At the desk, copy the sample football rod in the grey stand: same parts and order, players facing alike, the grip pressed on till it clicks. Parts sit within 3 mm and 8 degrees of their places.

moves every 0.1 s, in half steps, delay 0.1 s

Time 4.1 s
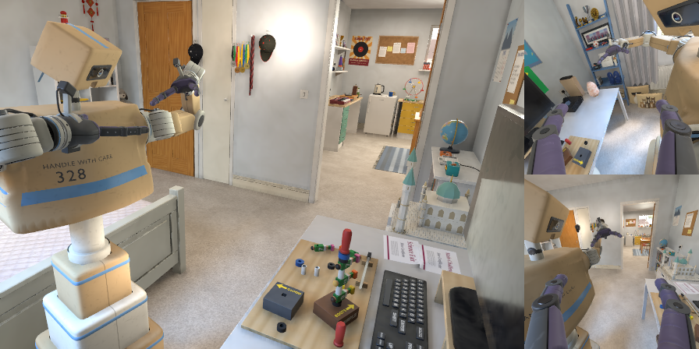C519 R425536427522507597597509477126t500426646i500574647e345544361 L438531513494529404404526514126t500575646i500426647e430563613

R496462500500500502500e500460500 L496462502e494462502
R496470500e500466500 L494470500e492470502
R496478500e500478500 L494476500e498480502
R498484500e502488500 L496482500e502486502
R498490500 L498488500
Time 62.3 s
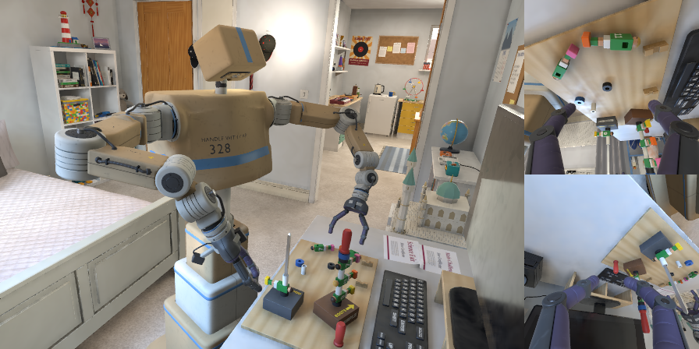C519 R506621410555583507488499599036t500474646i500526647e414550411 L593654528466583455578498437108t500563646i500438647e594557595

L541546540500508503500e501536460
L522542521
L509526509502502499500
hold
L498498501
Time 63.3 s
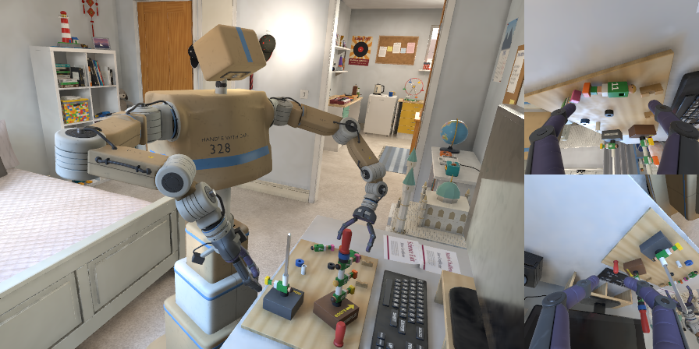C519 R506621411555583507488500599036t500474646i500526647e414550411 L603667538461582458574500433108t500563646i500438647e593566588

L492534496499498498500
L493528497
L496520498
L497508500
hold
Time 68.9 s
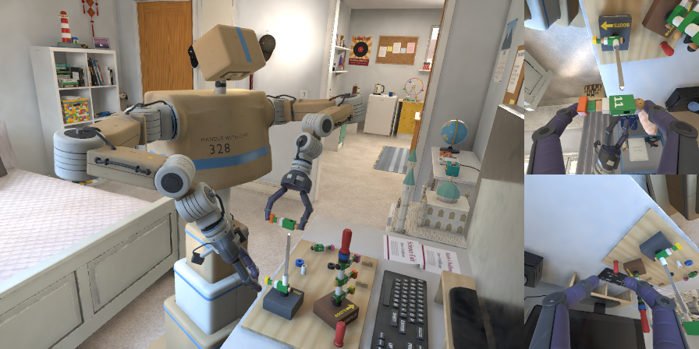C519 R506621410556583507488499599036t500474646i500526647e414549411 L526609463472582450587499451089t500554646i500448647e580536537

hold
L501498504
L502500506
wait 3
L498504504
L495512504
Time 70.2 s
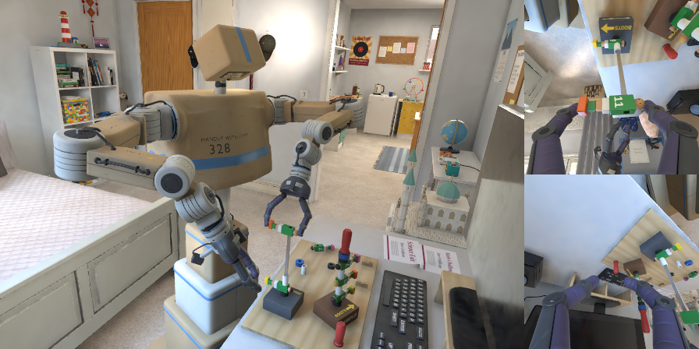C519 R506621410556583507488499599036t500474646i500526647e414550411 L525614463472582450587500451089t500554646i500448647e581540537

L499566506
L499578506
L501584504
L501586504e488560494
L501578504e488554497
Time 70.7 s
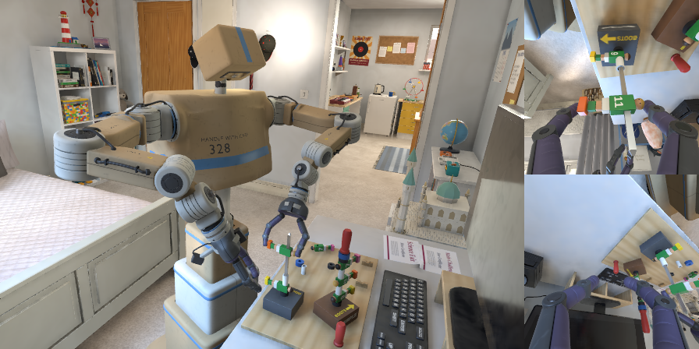C519 R506621410556583507488499599036t500474646i500526647e414550411 L525633463472582450587500451089t500554646i500448647e580554535

L500558503e489544498
L500540503e492530499
L501520504
L502504503
hold
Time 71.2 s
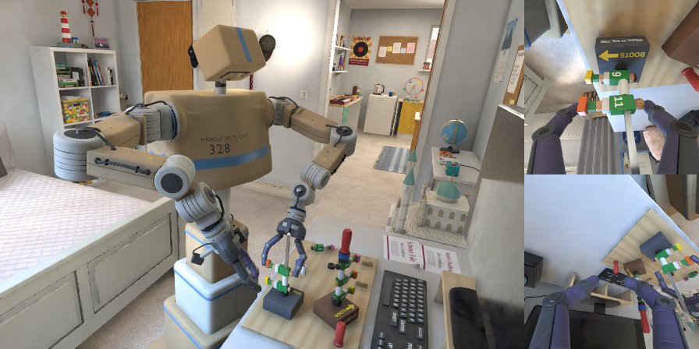C519 R506621410556583507488499599036t500474646i500526647e414550411 L525648463472582450587500451089t500554646i500448647e578564535

hold
Lt500486500i500520499
Lt500495500i500507500
Lt500501500i500499500
Lt500503500i500497500
Lt500505500i500496500
Lt500506500i500494500
Lt500504500i500496500
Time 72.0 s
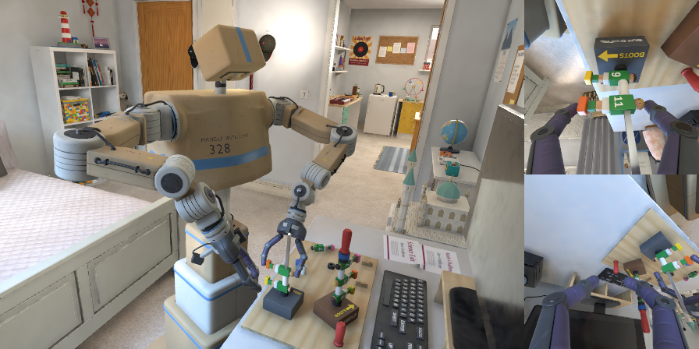C519 R506621410556583507488499599036t500474646i500526647e414550411 L525648463472582450587500451095t500557646i500445647e578564535

Lt500501500
hold
L500496503
L501494504
L504480512
L508462519
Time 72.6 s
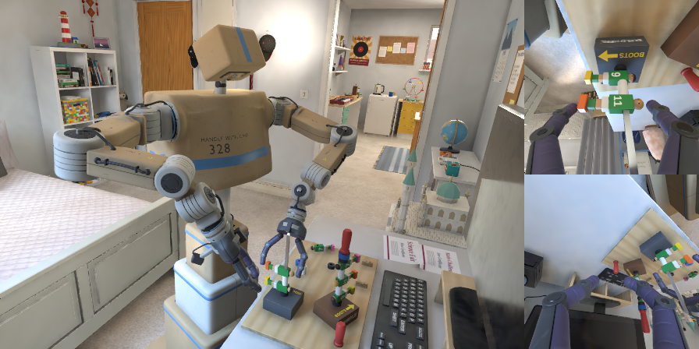C519 R506621410556583507488499599036t500474646i500526647e414550411 L526647464472582450587500451102t500560646i500441647e578564535

L511448526
L517442534
L527452552503496500500
L536470568503490500500
L542498578503484500500e534492564
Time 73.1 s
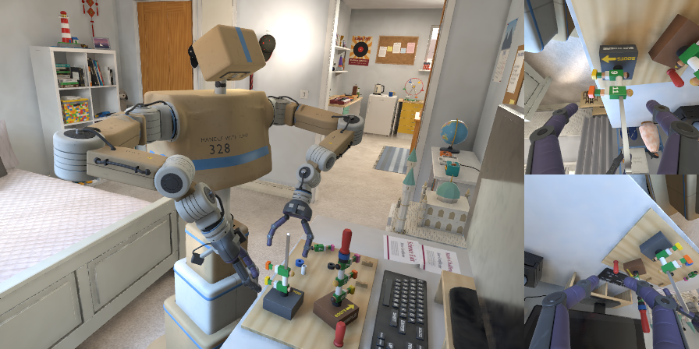C519 R506621410556583507488499599036t500474646i500526647e414550411 L531635473474582450588500453102t500560646i500441647e585555543

L545522583504480499500
L546538581504478499500
L542548576504478499500
L539556571502480499500
L537562565502480499500
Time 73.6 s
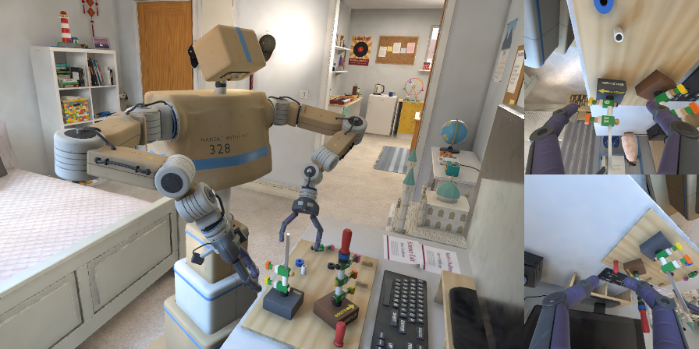C519 R506621410556583507488499599036t500474646i500526647e414550411 L543644494484584448596500471102t500560646i500441647e592559562

L532570555502480499500e499544557
L527574545502482499500
L517564527500488500500
L508550514500492500500
L501526504
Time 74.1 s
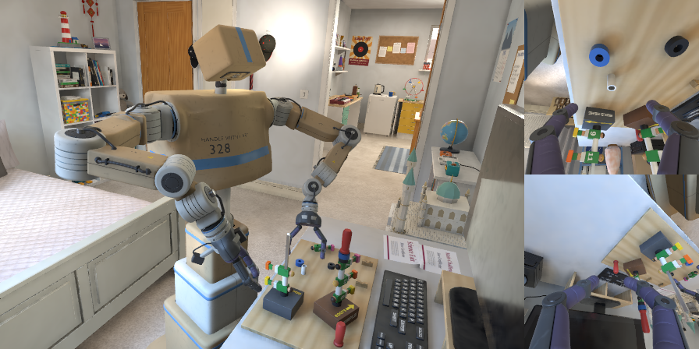C519 R506621410555583507488499599036t500474646i500526647e414550411 L551662505492585448599500485102t500560646i500441647e592571576

L498508501499498498500
hold
hold
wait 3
L499498498
hold
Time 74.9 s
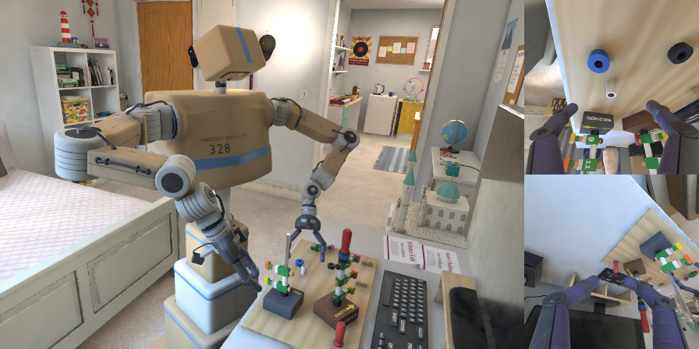C519 R506621410556583507488499599036t500474646i500526647e414550411 L551665505493585448599500487102t500560646i500441647e591574576

hold
hold
L498512501t500487500i500511500
L499526498
L498534497t500489500i500511500
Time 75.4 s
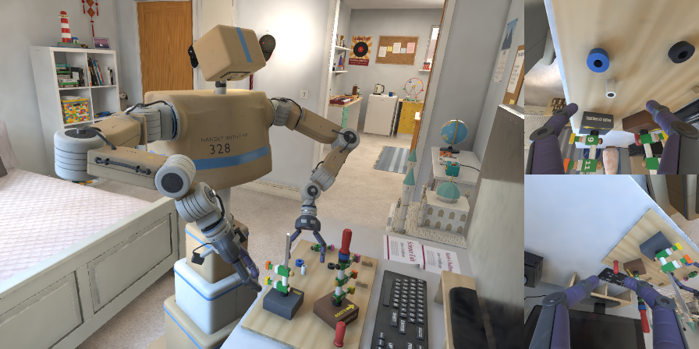C519 R506621410556583507488499599036t500474646i500526647e414550411 L551667505493585448599500487091t500554646i500446647e590576575

L498534497t500495500i500511500
L499530498i500511500
L499520498498500501500t500497500i500511500
L500510500t500494500i500512500
L500502500500500500500t500492500i500512500
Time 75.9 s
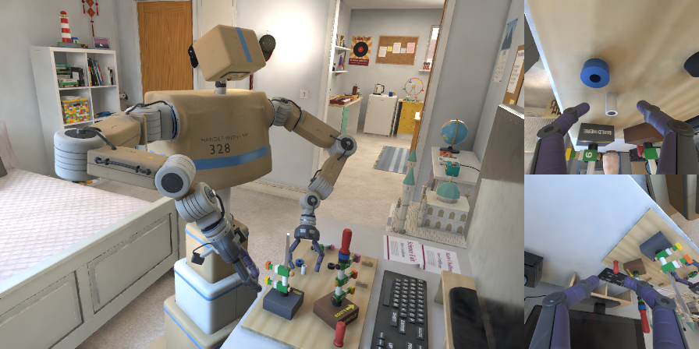C519 R506621410555583507488499599036t500474646i500526647e414550411 L551674504493585448599500486068t500545646i500461647e588580574

Lt500489500i500511500
Lt500488500i500506500
Lt500492500i500502500
Lt500497499i500507498
Lt500496499i500512498
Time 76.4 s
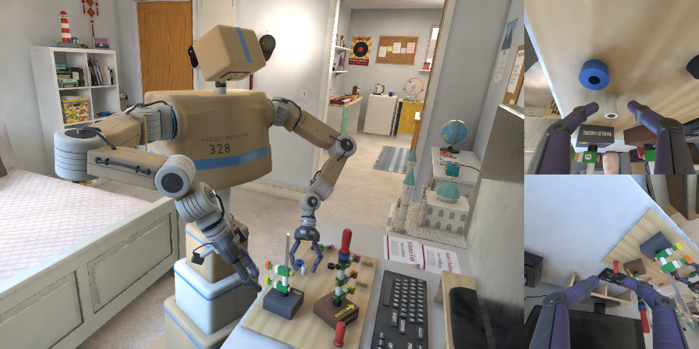C519 R506621410556583507488499599036t500474646i500526647e414550411 L551675503493585448599500486041t500531646i500473647e588580574

Lt500493498i500516496
Lt500496501i500503501
Lt500497501i500502502
Lt500497501i500500502
Lt500495500i500504501
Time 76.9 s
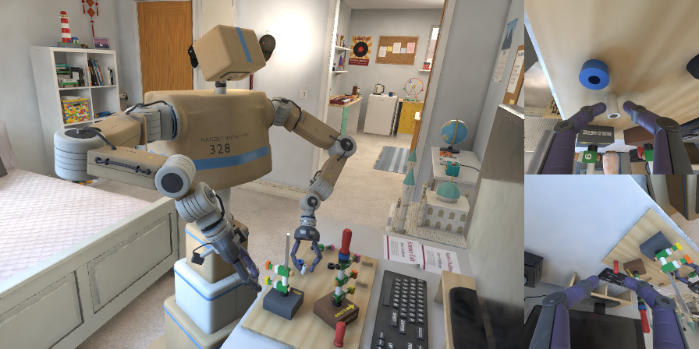C519 R506621410556583507488499599036t500474646i500526647e414550411 L551675503493585448599500486025t500525646i500484646e588580574

Lt500495500i500505500
Lt500495500i500505500
Lt500495500i500506500
Lt500498499i500503498
Lt500496498i500509496
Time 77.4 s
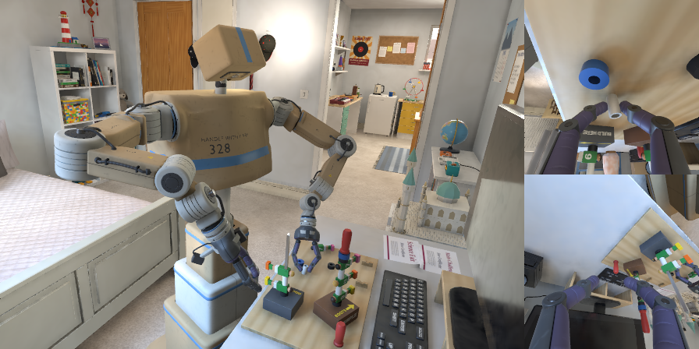C519 R506621410556583507488499599036t500474646i500526647e414550411 L551675503493585448599500486015t500519646i500488648e588580574

Lt500493497i500513494
L500492503t500491497i500513494
L503474500e509480496
L511452495t500491497
L522430486
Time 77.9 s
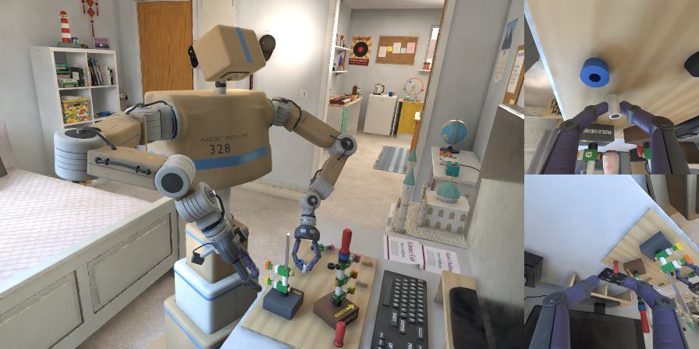C519 R506621410556583507488499599036t500474646i500526647e414550411 L551673503493585447599500486012t500518646i500489646e588579574

L532416477
L532406469500504500500
L528402463501506502500e516426478
L521400460503506500500e513422471
L513398456502508499500e507424465
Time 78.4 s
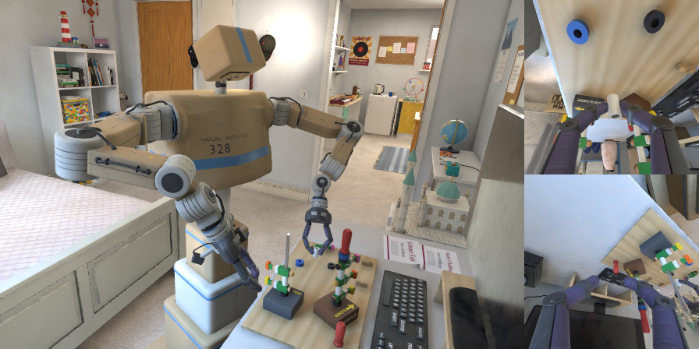C519 R506621410556583507488499599036t500474646i500526647e414550411 L558651496491585447599500484012t500518646i500489646e594563573

L503402453502508499500
L495404449500510500500
L486406446501510502500
L478408445501512502500
L468416445502512499500
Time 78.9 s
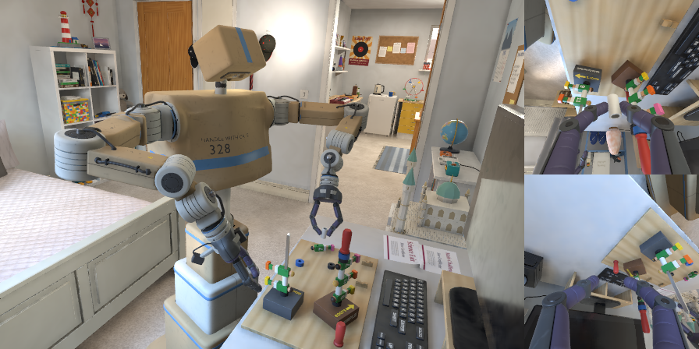C519 R506621410556583507488499599036t500474646i500526647e414550411 L559625483487585448597500477012t500518646i500489646e594545563

L455422441500512500500
L439436443500512500500e465456431
L426450445500512500500e459464426
L419472452500512500500e456478428
L418492465500510500500
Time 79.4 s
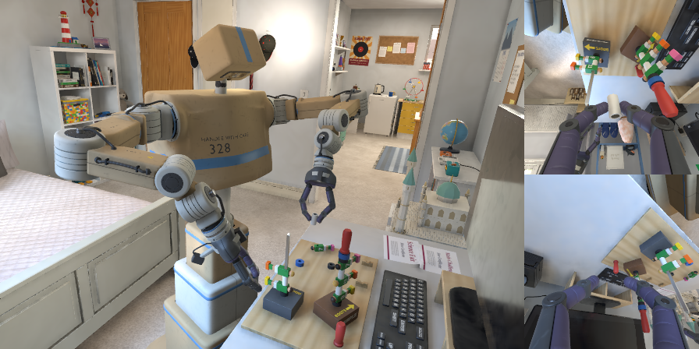C519 R506621410556583507488499599036t500474646i500526647e414549411 L545607467482585451594501466012t500518646i500489646e585532546

L433504479
L453510489
L477506499
L492500503
hold
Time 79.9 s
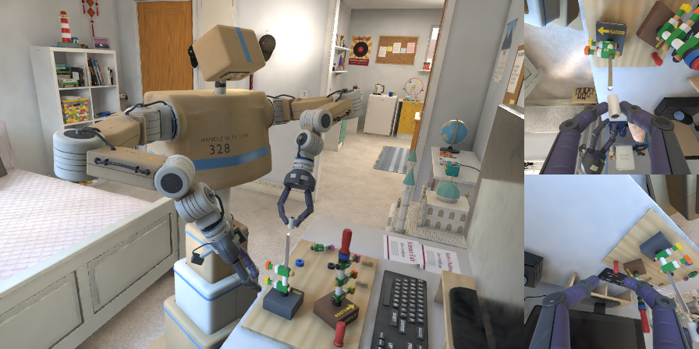C519 R506621410556583507488499599036t500474646i500526647e414550411 L530608461480585452592501462012t500518646i500489646e578532535

hold
L500498503
hold
hold
L501498504
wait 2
L500498503499500498500
L495502504496502491500
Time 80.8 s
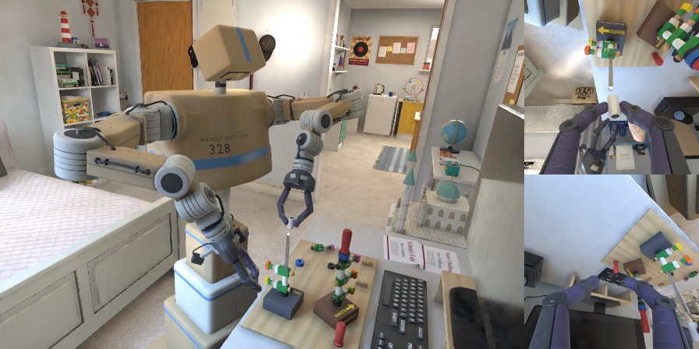C519 R506621410556583507488499599036t500474646i500526647e414550411 L530608461479585452592501462012t500518646i500489646e578532535

L491506504494502485500
L491512504495500486500
L495516504499500491500
L500520503499500496500
L501520504
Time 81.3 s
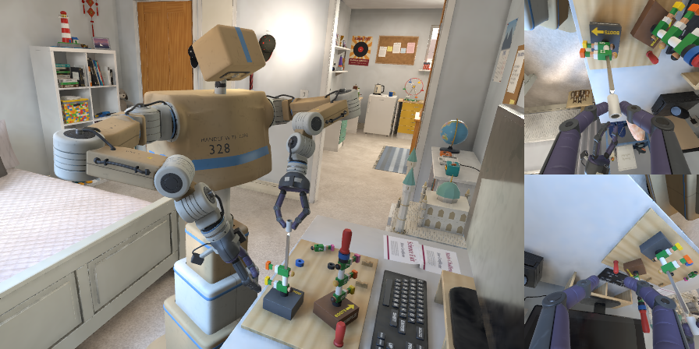C519 R506621410556583507488499599036t500474646i500526647e414550411 L528611461487585449592491461012t500518646i500489646e575532532

L501528504
L500540503
L501560502
L501576502
L502584503e500558493
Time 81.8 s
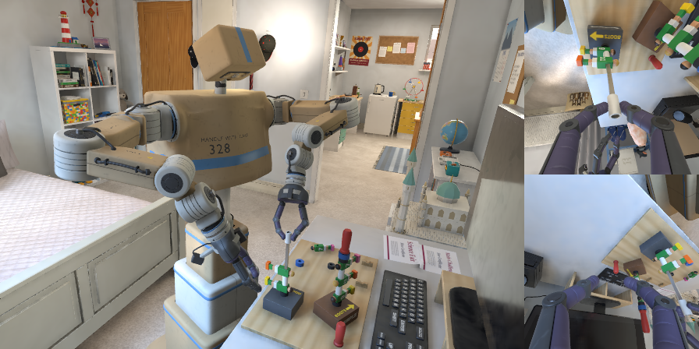C519 R506621410556583507488499599036t500474646i500526647e414550411 L529622461488585449592490461012t500518646i500489646e575540530

L502580503
L500562503
L500544503
L502520503
L501504504
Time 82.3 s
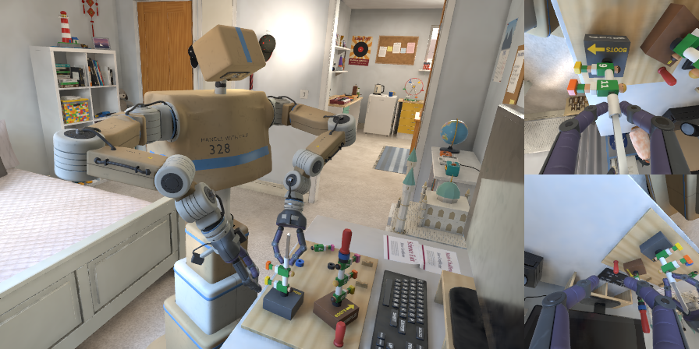C519 R506621410556583507488499599036t500474646i500526647e414550411 L529641460488585449592490461012t500518646i500489646e574554529

hold
hold
hold
Lt500492497i500510496
Lt500497499i500504499
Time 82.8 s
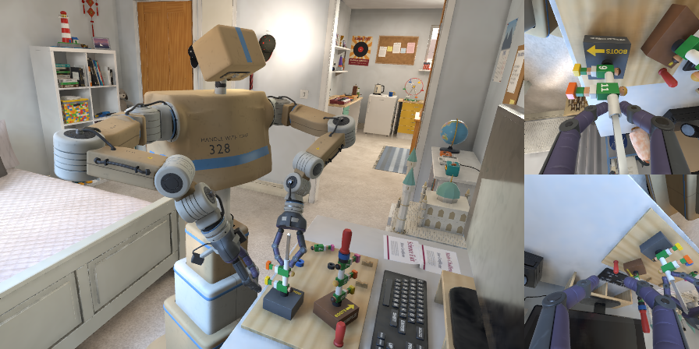C519 R506621410556583507488499599036t500474646i500526647e414550411 L529642461488585449592490461012t500518646i500489646e574555529

Lt500501500i500499500
Lt500503500i500498500
Lt500505500i500496499
Lt500515500i500482499
Lt500525500i500471500
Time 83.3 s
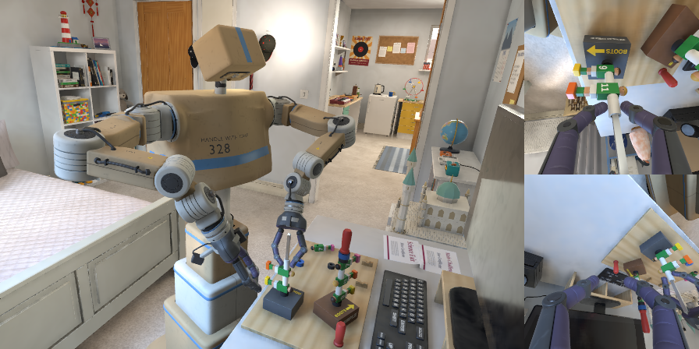C519 R506621410556583507488499599036t500474646i500526647e414550411 L529642461488585449592490461020t500522646i500486646e574554529

Lt500532500i500463500
Lt500530500i500464500
Lt500519500
hold
hold
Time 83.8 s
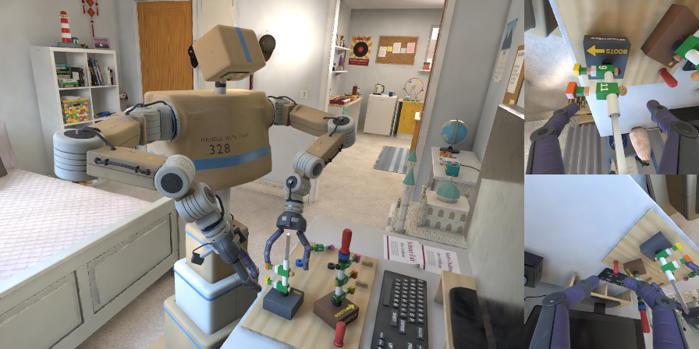C519 R506621410556583507488499599036t500474646i500526647e414550411 L529642461488585449592490461105t500562646i500440647e574554529

hold
hold
hold
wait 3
L501494504
L501480512
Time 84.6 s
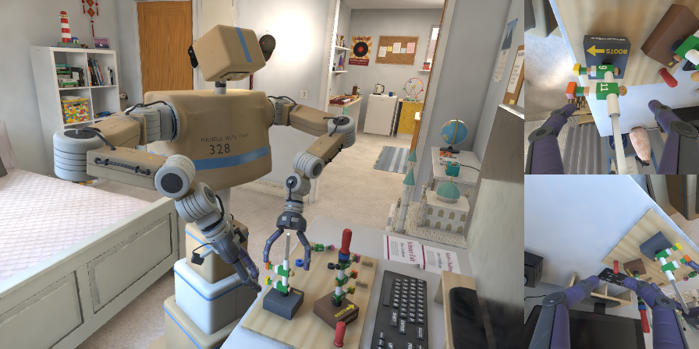C519 R506621410556583507488499599036t500474646i500526647e414550411 L529642461488585449592490461109t500563646i500438647e574554529

L504462519
L506450525
L507446527
L504464519
L501484509
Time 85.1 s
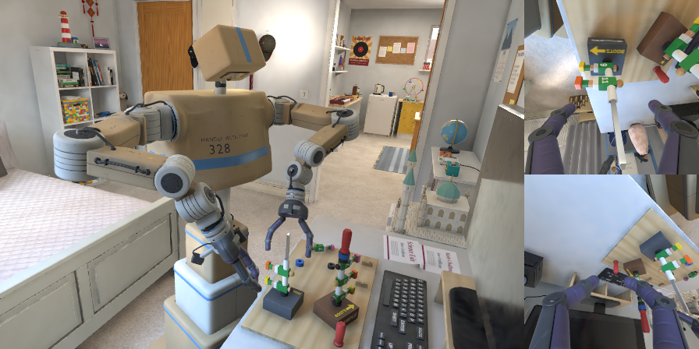C519 R506621410556583507488499599036t500474646i500526647e414550411 L530632465488585449592490461109t500563646i500438647e577548532

hold
hold
hold
L501500504500502500500
L503504508502506496500
